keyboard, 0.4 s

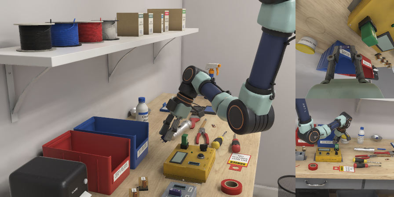R 65 428 1110, -44 90 -4, 36 14 -92, 31. Base. Camera 517, 0 26 97, 100 0 0

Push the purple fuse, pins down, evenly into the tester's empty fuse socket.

> d35 r20 s88 i17 q20 l23 x31
